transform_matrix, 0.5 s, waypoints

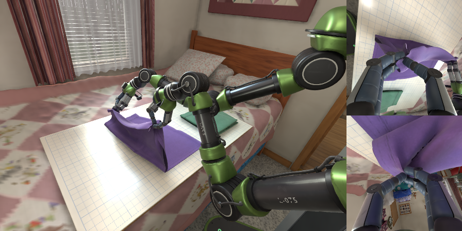R 847 -201 158, 31 66 -69, -82 55 15, 0, tips 0 -4 140, 12 8 144, -12 7 144. L 559 -59 237, 28 0 -96, 94 -19 28, 0, tips 0 5 140, 12 -7 144, -12 -8 144. Base. Camera 347 438 614, 24 -82 -53, -94 -33 9
right matrix: -0.471 -0.825 0.313 0.847 -0.519 0.546 0.658 -0.201 -0.713 0.147 -0.685 0.158; gripper: 0.000; thumb: 0.000 -0.004 0.140; index: 0.012 0.008 0.144; middle: -0.012 0.007 0.144
left matrix: 0.181 0.943 0.281 0.559 0.982 -0.188 -0.002 -0.059 0.051 0.276 -0.960 0.237; gripper: 0.000; thumb: 0.000 0.005 0.140; index: 0.012 -0.007 0.144; middle: -0.012 -0.008 0.144
base: 0.000 0.000 0.000

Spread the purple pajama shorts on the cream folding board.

right matrix: -0.465 -0.826 0.318 0.834 -0.511 0.544 0.666 -0.226 -0.723 0.147 -0.675 0.121; thumb: 0.000 0.016 0.128; index: 0.012 -0.012 0.134; middle: -0.012 -0.011 0.134
left matrix: 0.191 0.942 0.276 0.542 0.977 -0.211 0.043 -0.094 0.098 0.262 -0.960 0.190; thumb: 0.000 -0.016 0.128; index: 0.012 0.011 0.134; middle: -0.012 0.013 0.133
